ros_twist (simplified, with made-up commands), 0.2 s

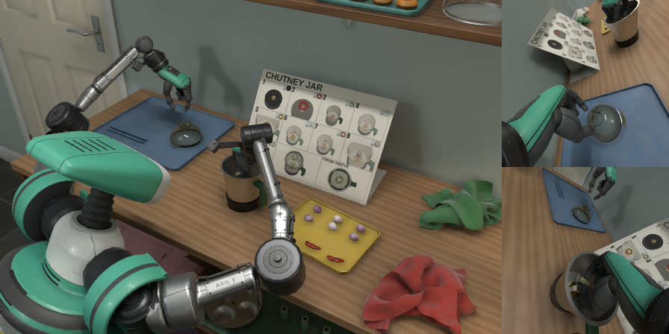R 576 -10 90, 1 0 -100, 44 90 1, 4, tips 17 33 106, 18 58 108, 6 45 62, -10 43 56, -22 42 51. L 629 368 132, -2 0 -100, -59 80 1, 16, tips 15 -25 124, 15 -68 125, 6 -44 74, -10 -40 66, -21 -39 60. Base. Camera -91 -828 878, 53 62 -58, 76 -65 0

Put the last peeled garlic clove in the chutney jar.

right_twist: {linear: {x: -0.002, y: -0.004, z: 0.008}, angular: {x: 0.00, y: 0.00, z: 0.00}}
right_gripper: {position: 0.008}
right_thumb: {thumb_x: 0.000, thumb_y: -0.007, thumb_z: -0.001}
right_index: {index_x: -0.005, index_y: 0.010, index_z: 0.000}
right_middle: {middle_x: 0.000, middle_y: 0.000, middle_z: 0.000}
right_ring: {ring_x: 0.000, ring_y: 0.000, ring_z: 0.000}
right_little: {little_x: 0.000, little_y: 0.000, little_z: 0.000}
left_twist: {linear: {x: 0.000, y: 0.000, z: 0.000}, angular: {x: 0.00, y: 0.00, z: 0.00}}
left_gripper: {position: 0.016}
left_thumb: {thumb_x: 0.000, thumb_y: 0.000, thumb_z: 0.000}
left_index: {index_x: 0.000, index_y: 0.000, index_z: 0.000}
left_middle: {middle_x: 0.000, middle_y: 0.000, middle_z: 0.000}
left_ring: {ring_x: 0.000, ring_y: 0.000, ring_z: 0.000}
left_little: {little_x: 0.000, little_y: 0.000, little_z: 0.000}
cmd_vel: {linear: {x: 0.000, y: 0.000}, angular: {z: 0.00}}
